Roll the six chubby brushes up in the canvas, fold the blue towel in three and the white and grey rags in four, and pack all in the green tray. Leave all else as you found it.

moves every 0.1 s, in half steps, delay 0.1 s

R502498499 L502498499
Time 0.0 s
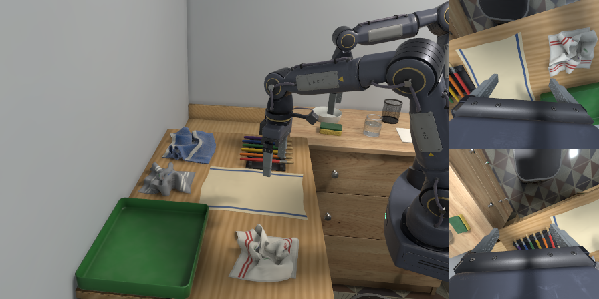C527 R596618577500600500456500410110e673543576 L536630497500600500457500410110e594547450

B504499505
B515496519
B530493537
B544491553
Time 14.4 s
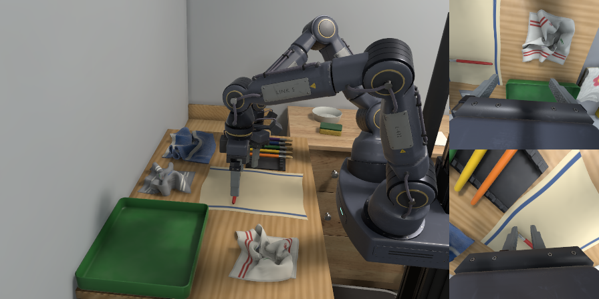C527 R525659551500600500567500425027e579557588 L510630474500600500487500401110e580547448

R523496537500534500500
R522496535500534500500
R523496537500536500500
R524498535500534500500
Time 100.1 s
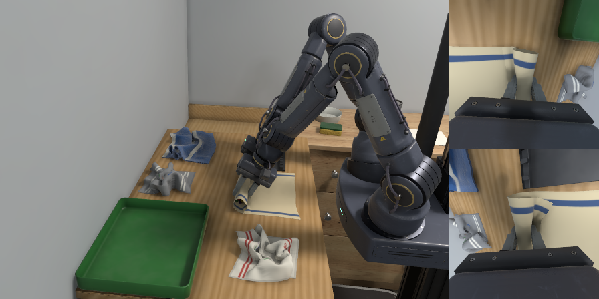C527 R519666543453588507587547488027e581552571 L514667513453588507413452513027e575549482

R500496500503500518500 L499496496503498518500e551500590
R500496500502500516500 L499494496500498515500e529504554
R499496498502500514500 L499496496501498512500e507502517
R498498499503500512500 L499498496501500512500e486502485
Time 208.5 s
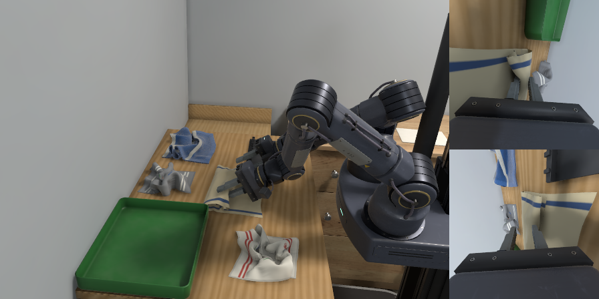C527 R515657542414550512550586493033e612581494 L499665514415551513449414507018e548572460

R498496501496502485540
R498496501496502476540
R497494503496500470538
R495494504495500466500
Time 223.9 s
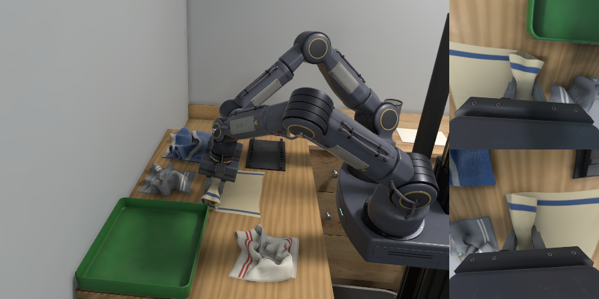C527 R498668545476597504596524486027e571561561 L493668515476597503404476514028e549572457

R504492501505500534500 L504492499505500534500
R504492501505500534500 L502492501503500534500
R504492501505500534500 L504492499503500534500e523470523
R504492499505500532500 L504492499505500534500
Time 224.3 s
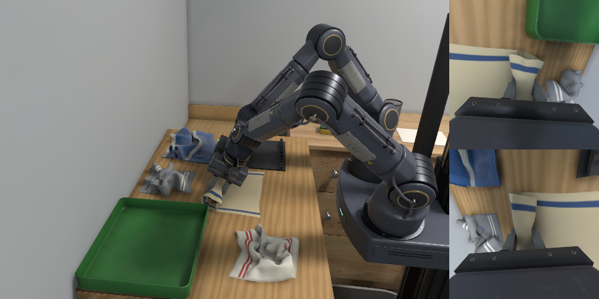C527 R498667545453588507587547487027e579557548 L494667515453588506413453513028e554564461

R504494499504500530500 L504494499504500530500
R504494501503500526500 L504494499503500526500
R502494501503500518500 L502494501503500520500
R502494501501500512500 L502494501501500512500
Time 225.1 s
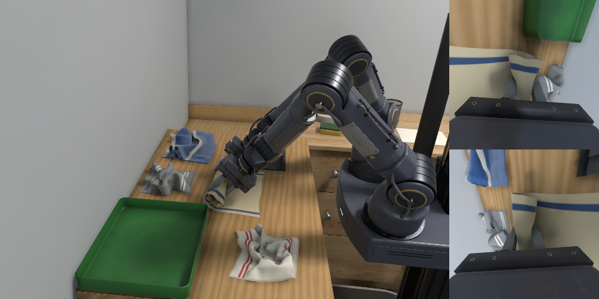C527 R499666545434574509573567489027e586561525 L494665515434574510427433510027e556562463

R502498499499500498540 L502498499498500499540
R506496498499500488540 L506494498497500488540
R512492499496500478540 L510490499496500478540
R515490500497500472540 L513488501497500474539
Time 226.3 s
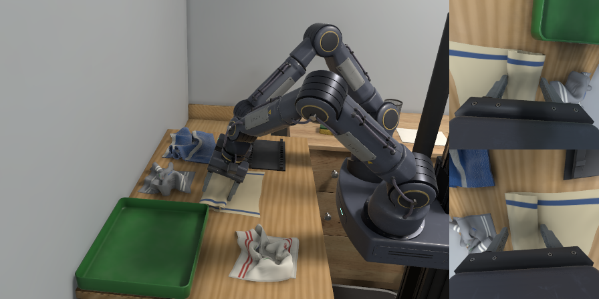C527 R501666545472596504595529486069e574558561 L497666514472596504405471513070e552567458

R502510499494500471500 L500510500497500472500
R502510499495500472500 L502510499497500472500
R502510499497500474500 L504508501497500472500
R504508499497500482500 L506510500
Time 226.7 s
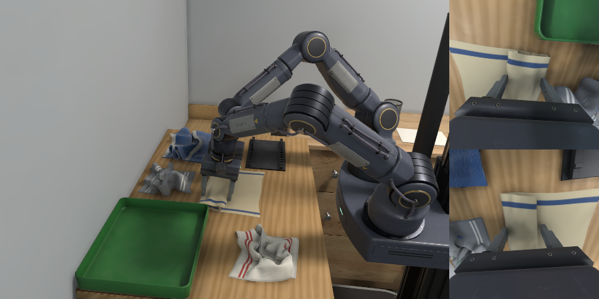C527 R501668545494600500599506485070e565567566 L497668514494600501401494514071e545576459

L506514498497500490500
R502500501
hold
hold
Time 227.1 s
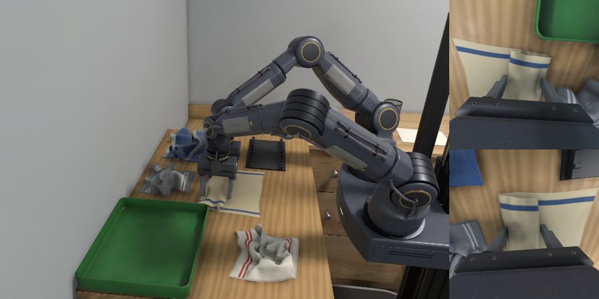C527 R502669544500600499599500485070e564568566 L497667514498600501401498514070e545577460

R500496500 L506512498
R500492500 L506510498
R500486500 L504502499
R500480500 L504494499
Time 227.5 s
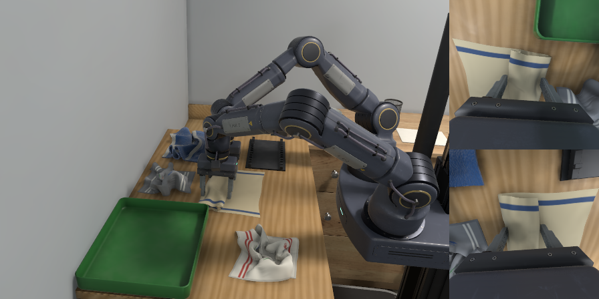C527 R501669545500600499599500485069e564568566 L497667514499600500401499514070e545577460

R500478500 L502488499
R502480499 L502482499500500500500
R502484499 L502484499
R502490501502500499500 L502488499
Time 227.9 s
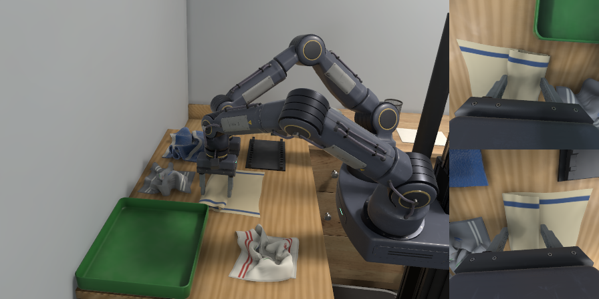C527 R501665545500600499599500486069e566566567 L497665514500600500401500514070e545576460

hold
hold
hold
R500498500500500500531 L502500501500500500530
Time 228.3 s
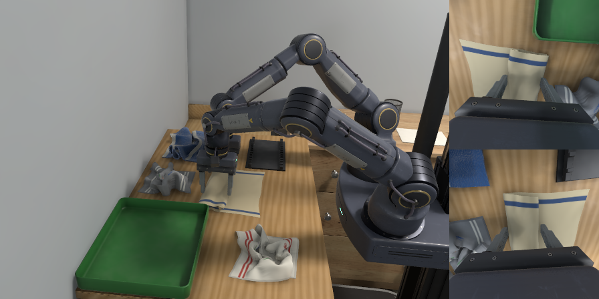C527 R501664545500600500599500486069e566566566 L497664514500600500401500514070e545576460

L500500500
R498498501 L496498501
R496500501 L496498501
R494500502 L494500502
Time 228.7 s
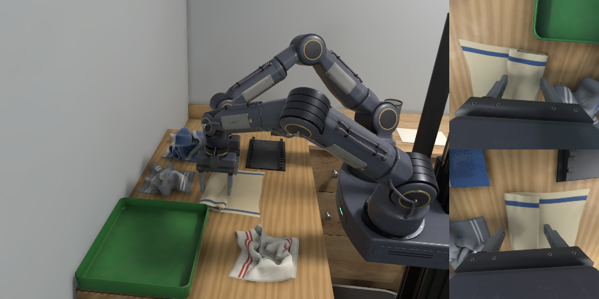C527 R500664545500600500599500486098e565567566 L496664514500600500401500514083e545576460

R494504502 L494502502
R496510501 L496510501
R500518500 L500518500
R502518499 L502520499
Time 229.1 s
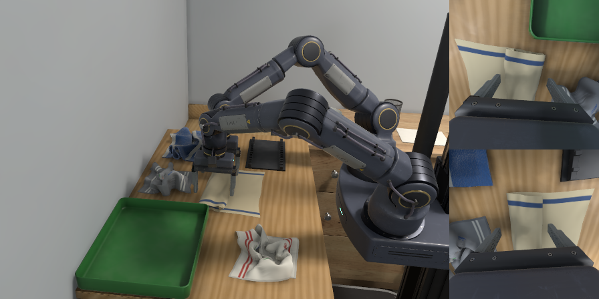C527 R499666545500600500599500486100e564568566 L495666515500600500401500514100e544578461

R502518499 L502518499
R500512500 L502512499
R502508501 L502506499
hold
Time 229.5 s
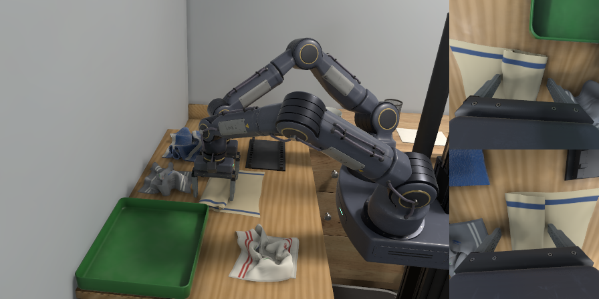C527 R499669545500600500599500486100e563570566 L495669515500600500401500514100e543579461

hold
hold
R506498498498500501493 L506498498500500500493
R512498497 L508500500
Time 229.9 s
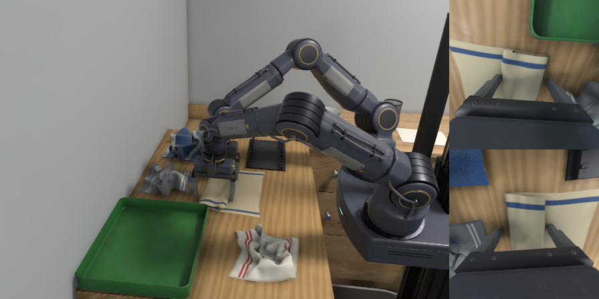C527 R499669545500600500599500486100e563570566 L495669514500600500401500514100e543579461

R512498499
L504498499
L502498499
R500498500500500500493 L502498499500500500493
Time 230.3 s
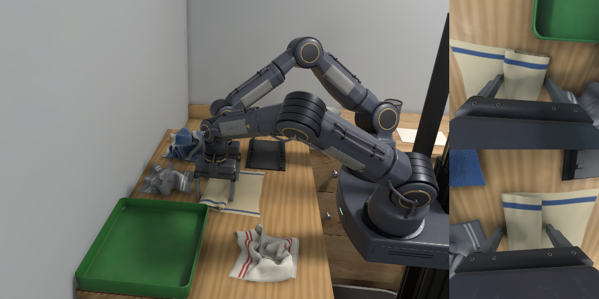C527 R501669545500600499599500486093e564569567 L496669514500600500401500514093e544579461

hold
R502498499500500500493 L502498501500500500493
hold
L502498499500500500497
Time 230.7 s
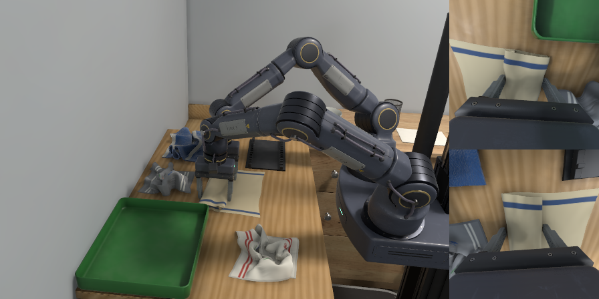C527 R501669545500600499599500486079e564569566 L496669514500600500401500514079e544579461

hold
hold
hold
R494500502501500502493 L494500502500500500493
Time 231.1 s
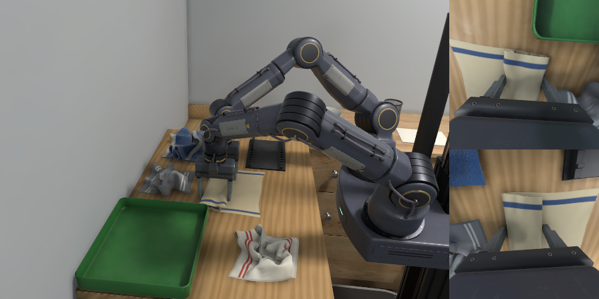C527 R501669545500600499599500486079e564569566 L496669514500600500401500514076e544579461

R486500504 L486500504
R488500503 L488500503500500500493
hold
R502498499500500500493 L502498499501500502497
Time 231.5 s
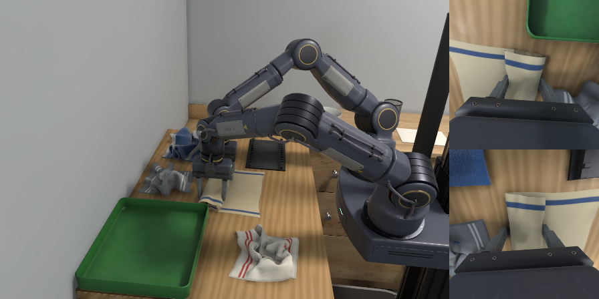C527 R498670545500600500599500486072e563570566 L493670515500600500401500514062e543580462

hold
R502498499500500500493
hold
hold
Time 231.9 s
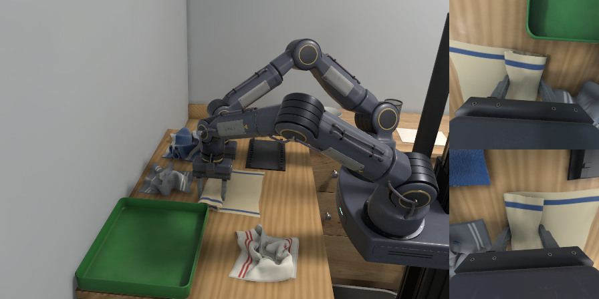C527 R498669545500600500599500486060e563570566 L493669515500600500401499514059e543580461

hold
R494498502500500500493 L494498502500500500493
R488498501 L488498501
R490500503500500500493 L490498503
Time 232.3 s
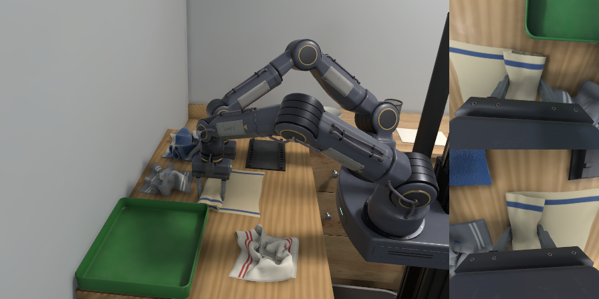C527 R497669545500600500599500486053e562570566 L492669515500600500401500514059e543580462

L498498501498500501504
R502498501500500500497 L502498501498500501504
R502498499 L502498499500500500504
hold
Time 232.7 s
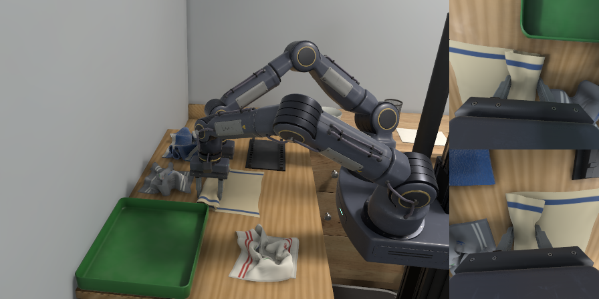C527 R496669545500600500599500486044e562571566 L492669515500600500401500514052e542581463

hold
L502498501500500500497
hold
hold
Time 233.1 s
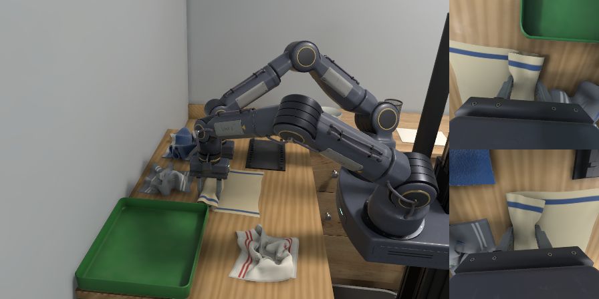C527 R496669545500600500599500486044e561572566 L491669515500600500401500514044e542581463

hold
R496498501500500500493 L496498501500500500493
R490498503 L490498501
L494500502500500500493
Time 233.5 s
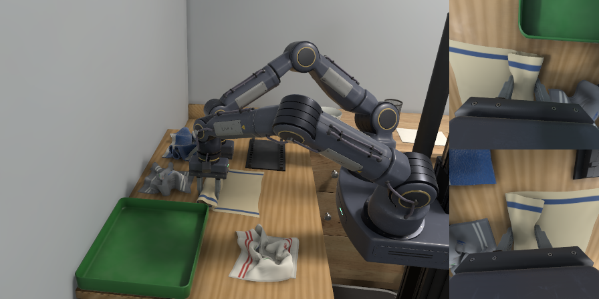C527 R495669545500600500599500485039e561572566 L490669515500600500401500514040e542582463

R498500501500500500493 L498500501
hold
L498500501501500502500
R501500502501500502497 L500500500500500500497
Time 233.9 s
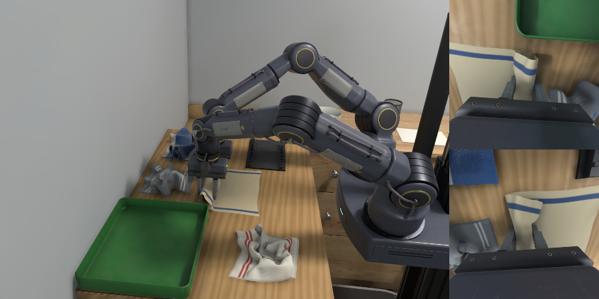C527 R495669545500600500599500485033e561573566 L490669515500600500401500514033e542582463

hold
R502500501
hold
hold
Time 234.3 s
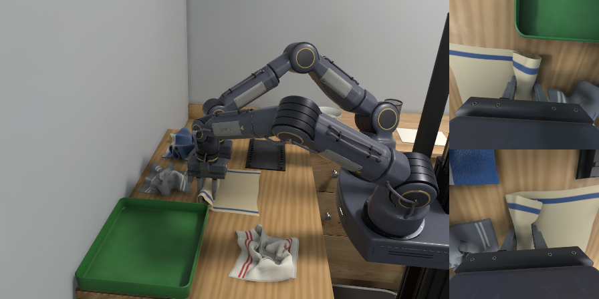C527 R495669546500600500599500485032e561573566 L490669515500600500401500514030e541582463

R502498499
hold
R502500499
R502502499
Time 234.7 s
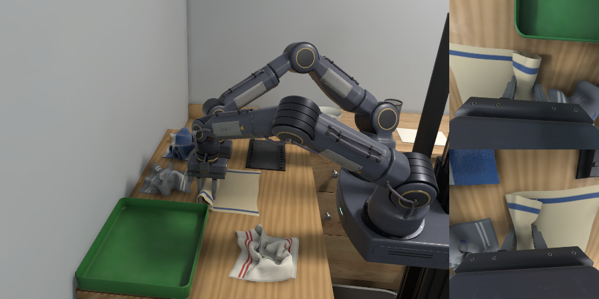C527 R495669545500600500599500485031e561572566 L490669515500600500401500514030e541582463

hold
hold
hold
R506500500500500500506 L506498500500500500507
R508498500 L508498500
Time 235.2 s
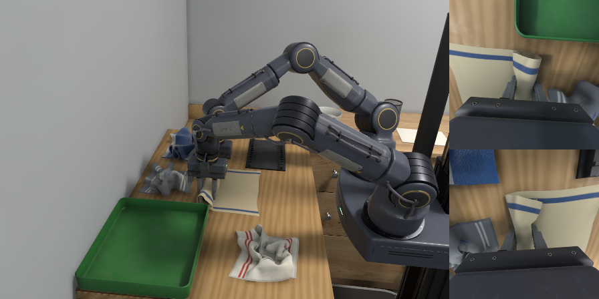C527 R495669545500600500599500485031e561573566 L490669515500600500401500514030e541582463

hold
hold
R502498499500500500497
hold
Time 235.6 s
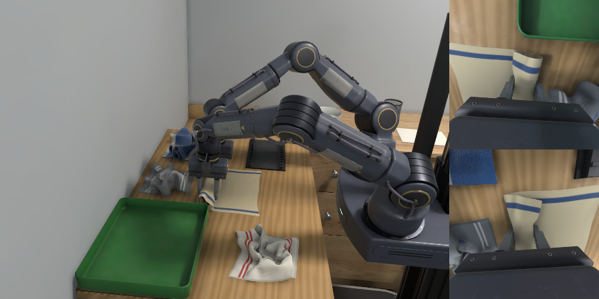C527 R495669545500600500599500485037e561572566 L491669515500600500401500514037e542582463

R502498499500500500509
hold
hold
hold
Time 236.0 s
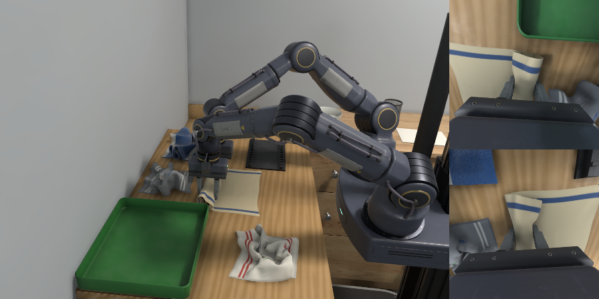C527 R495669545500600500599500485035e561572566 L491669515500600500401500514037e542581463

hold
hold
hold
R504498501500500500506 L506498498500500500506
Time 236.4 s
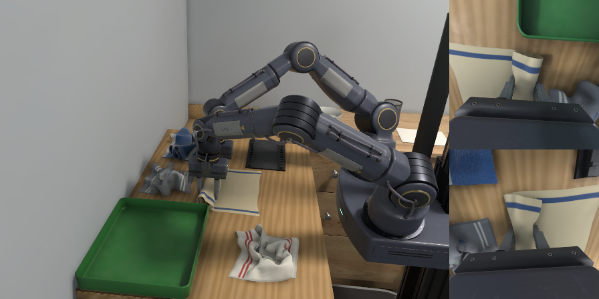C527 R495669545500600500599500485037e561572566 L491669515500600500401500514037e542582463

R508498500 L508498500
hold
hold
L502498499
